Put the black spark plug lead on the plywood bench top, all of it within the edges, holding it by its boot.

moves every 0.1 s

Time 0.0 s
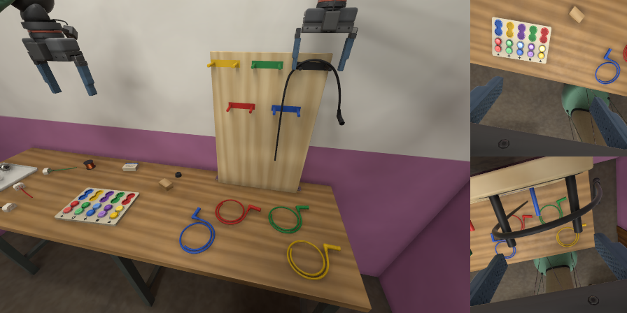C534 R557522389500600500598500481110e645485299 L388536382500600500598500481110e326499273

R501499498 L501498498
R502499494501500500500 L501498498
R504500488503500500500
R508502480506500500500
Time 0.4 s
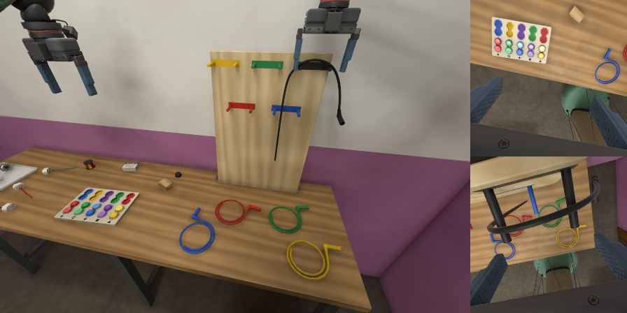C534 R558522386500600503598500481110e647485297 L388537382500600500598500481110e326499273

R512505473509500500460
R517510476512501500460
R521517485514501500460e526511476
R524522495516501500472
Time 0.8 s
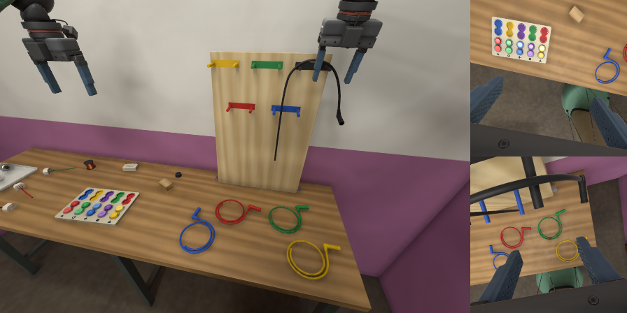C534 R564527379500598518598503480069e658488286 L388536382500600500598500481110e325499274

R524524501517501500500
R525525504517500500500
R525524504517500499500
R525523503518501499500e523522480
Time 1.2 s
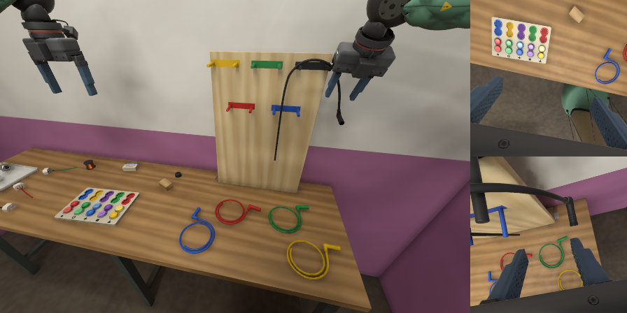C534 R575539381502589545598508481055e669497276 L388536383500600500598500481110e325499274

R525523502518501500500e522523480
R524522501517501500500e521525481
R524523502516501500500e520527483
R520517502513500500500
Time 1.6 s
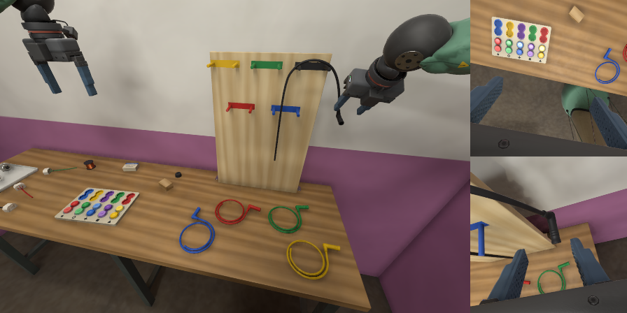C534 R585549383502576565598512482055e679507267 L388536383500600500598500481110e325499274

R515512501510500500500
R508506499506501499500
R503501499
R500499499500500500500
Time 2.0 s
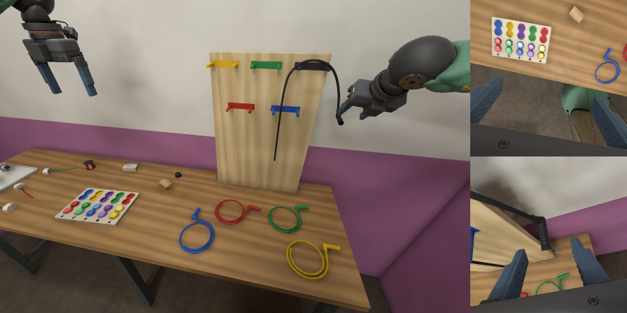C534 R587552383503571570598513482055e682512263 L388536383500600500598500481110e325499274

hold
hold
R501501500
R501504504
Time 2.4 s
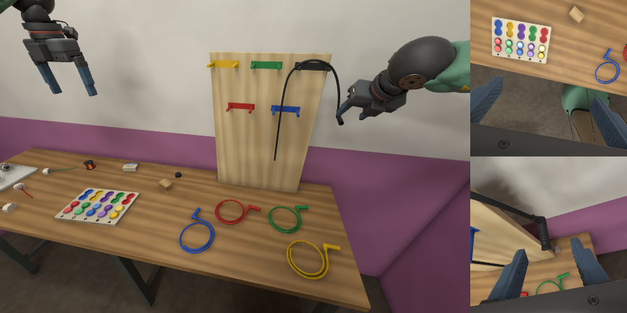C534 R587552384503572570598513482055e682512264 L388536383500600500598500481110e325499274

R499510510
R498515516
R499518519499500500500
R500516517e492501519
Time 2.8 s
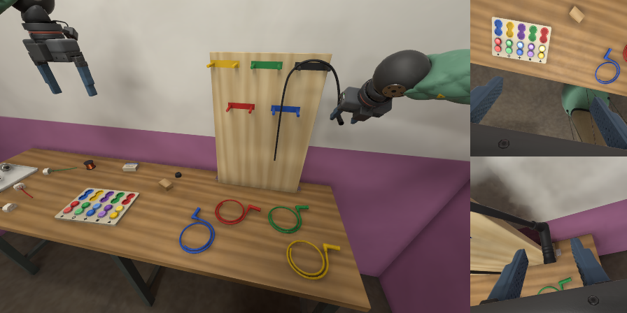C534 R587559391503573569598513482055e681513269 L388537383500600500598500481110e325499274

R501512512
R502507507
R501503502
hold
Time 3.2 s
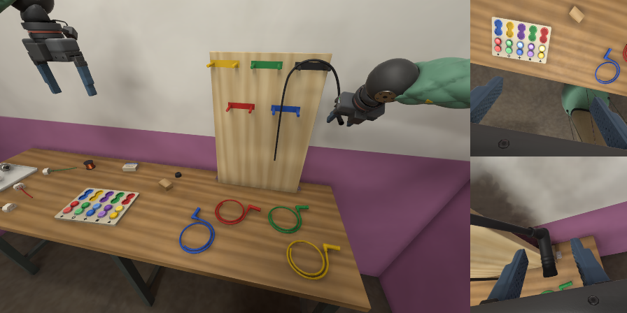C534 R587562394503573569598513482055e679514272 L388536382500600500598500481110e325499274

hold
R501499499500500500460
R501499499500500500460
R501499499500500500460
R501499498500500500462
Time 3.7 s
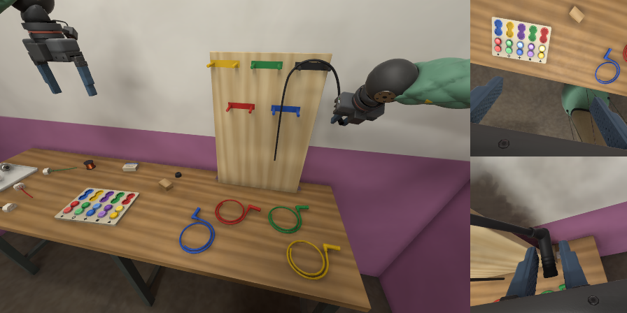C534 R587562394503573569598513482027e679514272 L388536383500600500598500481110e325499274

hold
hold
hold
hold
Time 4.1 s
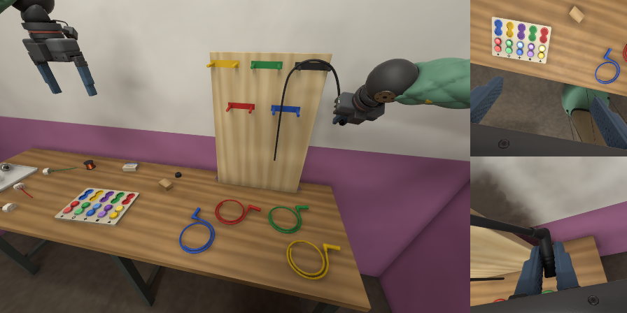C534 R587562394503573569598513482015e679514272 L388536383500600500598500481110e325499274

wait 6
R501498498
R501497498
hold
hold
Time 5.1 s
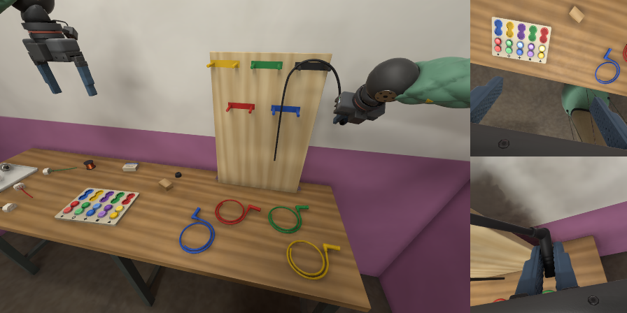C534 R587562394503573569598513482014e679514272 L388536383500600500598500481110e325499274

R501499498
hold
hold
R501496498
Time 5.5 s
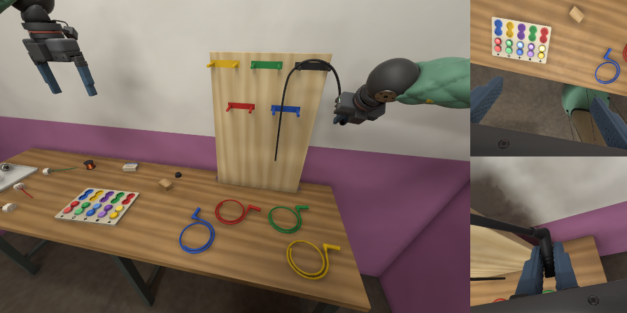C534 R587562394503573569598513482014e680514272 L388536383500600500598500481110e325499274

R500492497500500499500
R500485495499500498500
R500478493498500496500
R499469491498501495500e491481503
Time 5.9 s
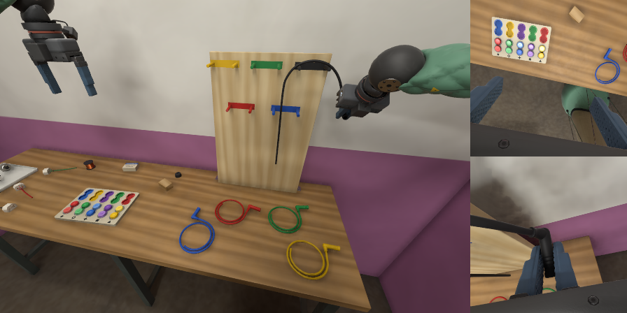C534 R587555392506574567598508482014e679511271 L388536383500600500598500481110e325499274

R499461490497501494500e488475502
R498453487496501492500e486471502
R497449485495501491500e484469502
R494448483495501490500e481467503
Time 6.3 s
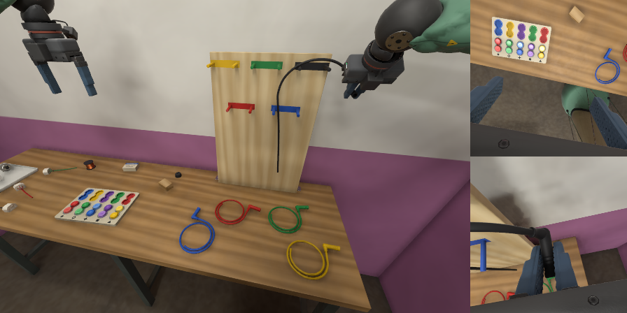C534 R585536387515576563598496481014e674499270 L388536383500600500598500481110e325499274

R492450481494501490500e479467504
R487452479494501489500e476466506
R483456478494501489500e473464508
R477464480494501490500e470466511
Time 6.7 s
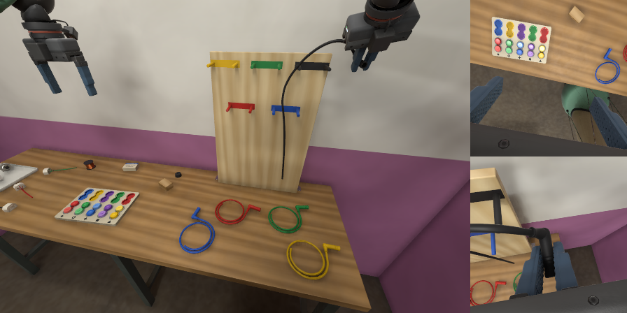C534 R579517379528578556596479481014e665485270 L388536383500600500598500481110e325499274

R470472484494500492500e468469516
R464483489494500494500e465473522
R459491495495500495500e463476526
R455500500495499497500e462482531
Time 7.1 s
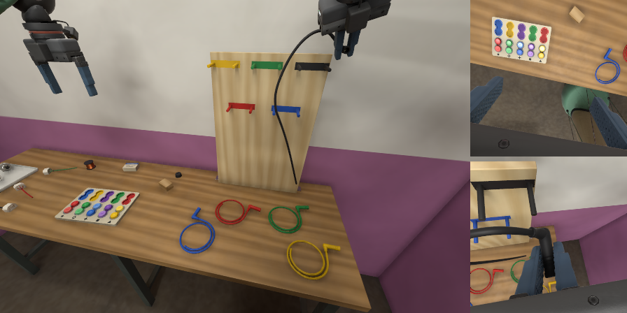C534 R563511375535579550594469483014e651473277 L388536383500600500598500481110e326499274

R451506505496499500500e460486535
R450509507496499501500e460490536
R449511507496499501500e458493537
R448511507496498501500e456495537
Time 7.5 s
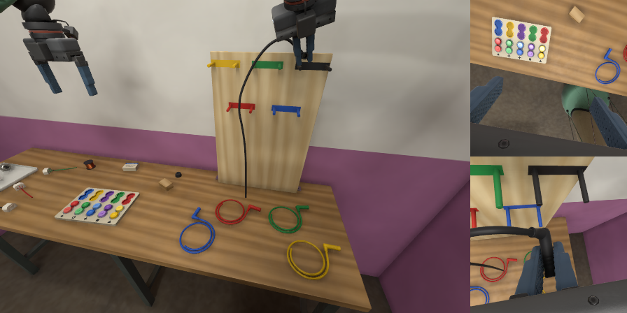C534 R541516379534583545594468486014e635467290 L388536383500600500598500481110e326499274

R448511508496498501500e456497536
R447511508496498501500e453499536
R449511508497499501500e454501534
R448511508497499502500e453503533
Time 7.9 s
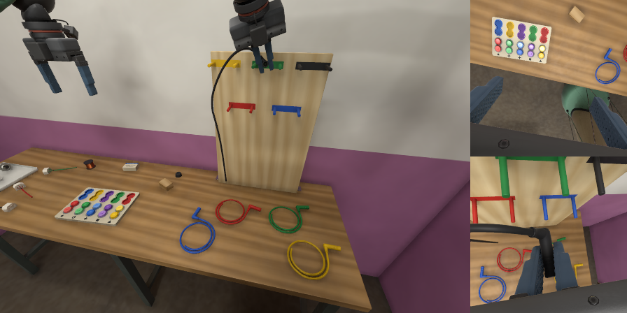C534 R522520382533585541594468490014e617465302 L389536382500600500598500481110e326499273

R448511508496499502500e451505532
R450511507496499501500e452507530
R450511507497499501500e451509529
R452510507497499501500e452509526
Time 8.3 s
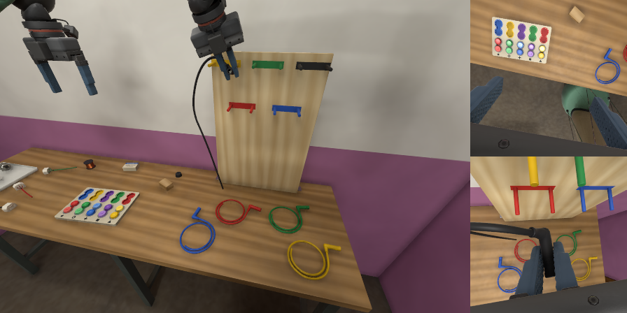C534 R500526386531588536595469492014e598466313 L389536382500600500598500481110e327498273

R457509506498499501500
R462508505499499501500
R465507505499499501500
R471505504
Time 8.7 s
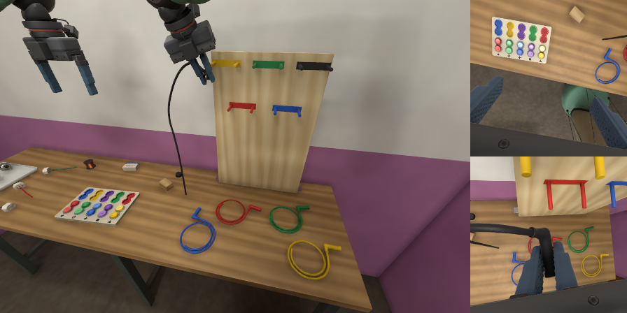C534 R481530389530589534595470495014e583469320 L389536382500600500598500481110e327498273

R476505503
R482503502e474506509
R485502501e477505507
R489501500
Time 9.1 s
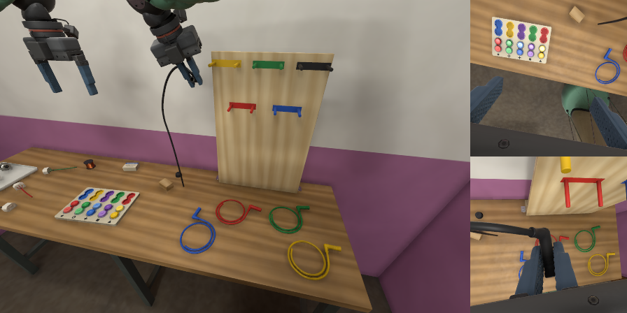C534 R473532390530589534595470495014e574470322 L389536382500600500598500481110e327498273

R493501500
R497499500
hold
hold
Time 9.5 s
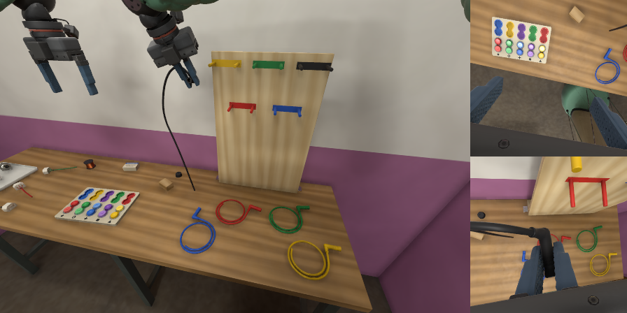C534 R472532391530589534595470495014e572471322 L389536382500600500598500481110e327498273

hold
hold
hold
hold
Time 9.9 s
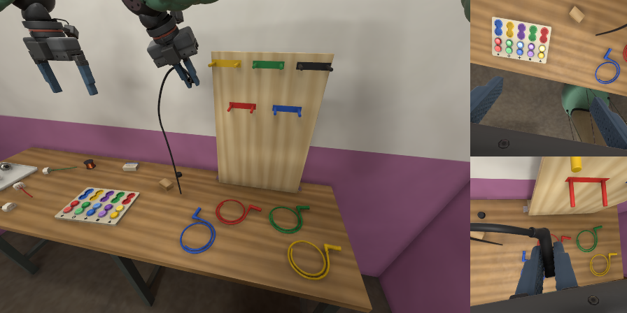C534 R471532391530589534595470495014e572471323 L389536382500600500598500481110e327498273

hold
hold
hold
hold
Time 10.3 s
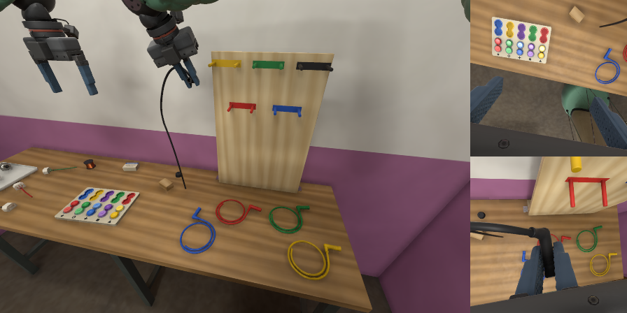C534 R472532391530589534595470495014e572471323 L389536382500600500598500481110e327498273

hold
hold
hold
hold
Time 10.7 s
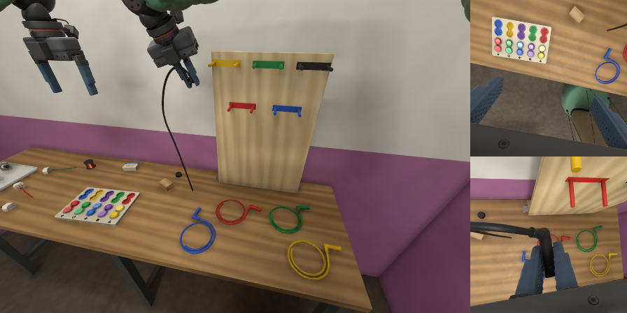C534 R472532391530589534595470495014e572471322 L389536382500600500598500481110e327498273

hold
hold
hold
R506502498
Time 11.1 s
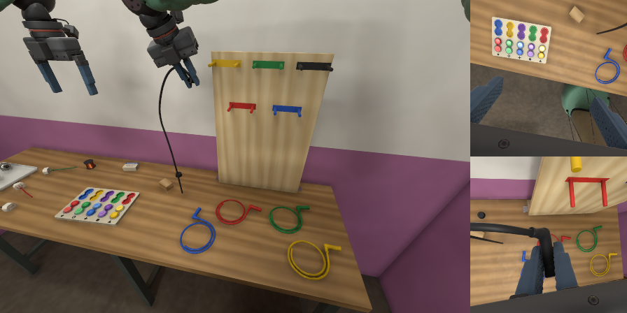C534 R472532391530589534595470495014e572471323 L389536382500600500598500481110e327498273

R512507497499500500500
R523514495498499500500
R532520494498499501500
R542525492497499501500e533512504
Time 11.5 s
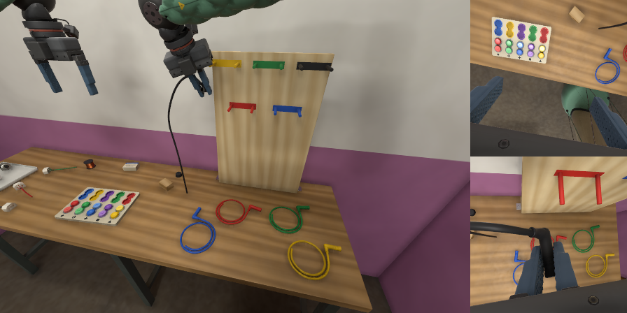C534 R482540389529590532595470497014e581473323 L389536382500600500598500481110e327498273

R547525490
R549523489497499500500
R551523488496499500500
R551522488496500501500e542515497
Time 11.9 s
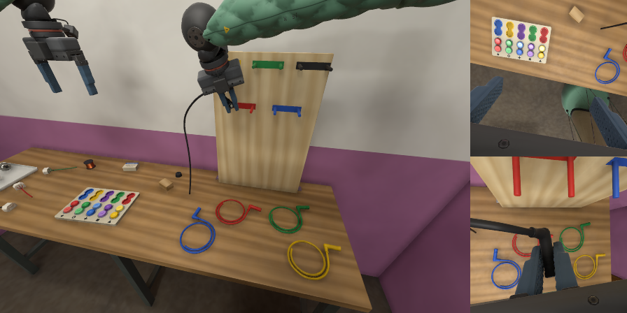C534 R502551385529592528596470499014e600477322 L389536382500600500598500481110e327498273

R552522488497500501500e541514494
R552522489497499500500e541515493
R551524489497499500500e540518493
R549527489497500500500e537519493
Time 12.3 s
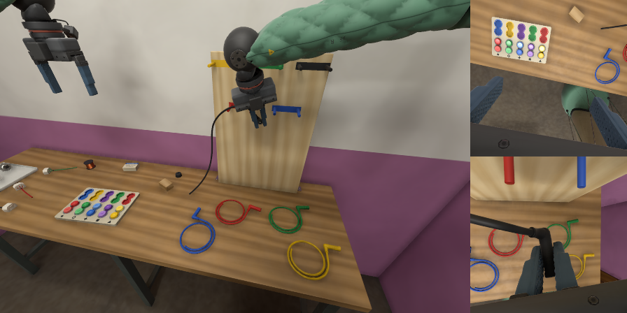C534 R524561381528593525596471501014e619482317 L389536382500600500598500481110e326499273

R546530489497500500500e535521494
R545533490497499500500e534523494
R543535491e532524494
R542536491498500500500e530525494
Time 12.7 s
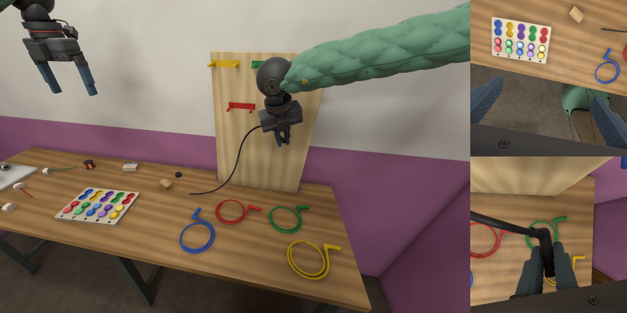C534 R540574378527594522596471503014e635490312 L389536382500600500598500481110e326499273

R542537490497500500500e530525493
R542536491497499501500e529525491
R542536492
R541537495498500500500
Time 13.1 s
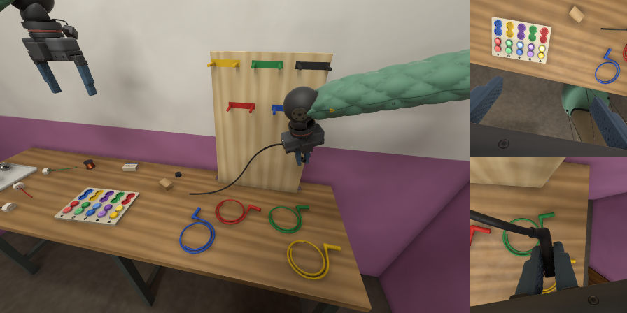C534 R560592375527595518596472505014e649500307 L388536382500600500598500481110e326499273

R539538500498500500500
R536540506498499500500e516526499
R536541511e512526501
R535542514499500500500e510527503
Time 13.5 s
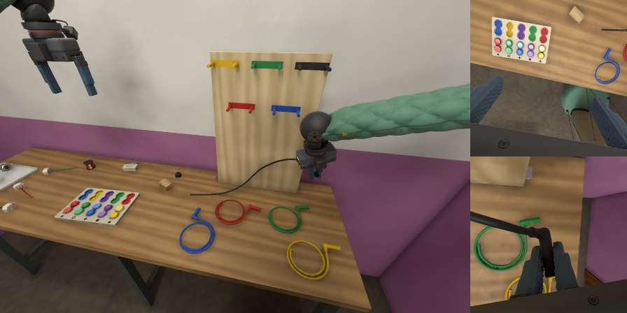C534 R574610378527595516596472506014e657511304 L388536382500600500598500481110e325499273

R533542515499500500500e509528504
R533543515499499500500e507528505
R531544513499499500500e506528506
R527544510499500500500e504527507
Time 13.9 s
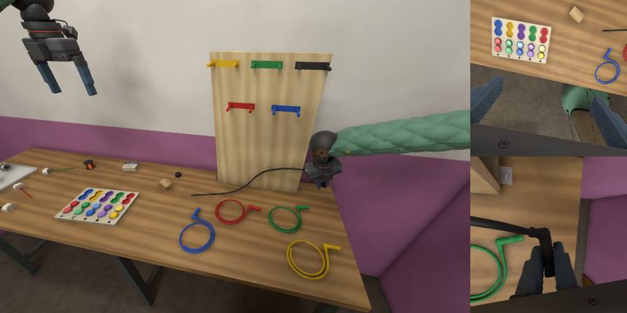C534 R587629385527595513596472508014e662521304 L388536382500600500598500481110e325499273

R524547507499500500500e503529508
R519545504e504533507
R514541502e507540504
R509532500e504534504
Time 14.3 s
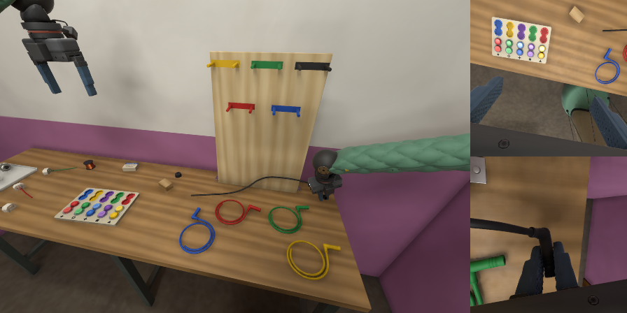C534 R594645387527596512596472508014e664534306 L388537382500600500598500481110e325499273

R505524499e501525505
R501512499e497511506
R500507498
R500502499
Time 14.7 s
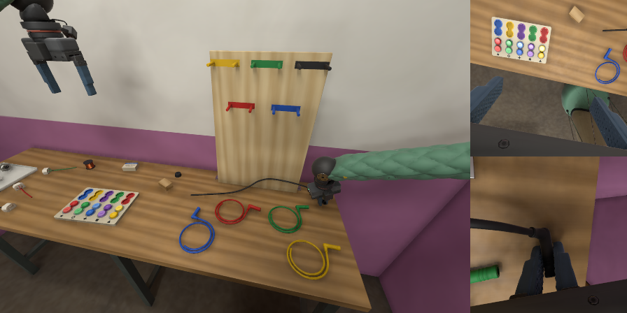C534 R595653387527596513596472508014e665540306 L388536382500600500598500481110e325499273

hold
R501499499
hold
R501499499500500501521
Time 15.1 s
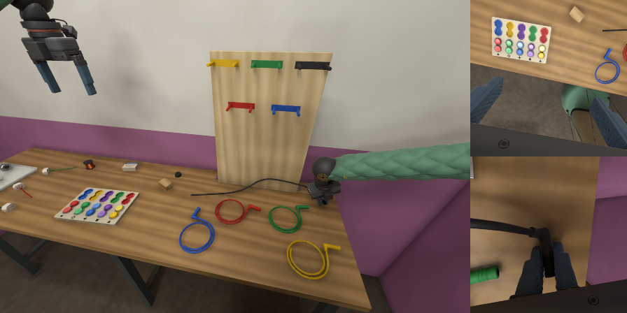C534 R595653387527596513596472508014e665540306 L388536382500600500598500481110e325499273

R500499499
R500499499500500500500
hold
R501497499
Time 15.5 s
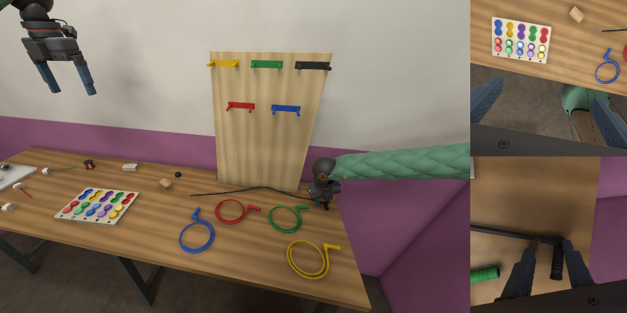C534 R595653387526596512596473508035e665540306 L388536382500600500598500481110e325499273

R500491498
R498482498
R495468497
R494455496
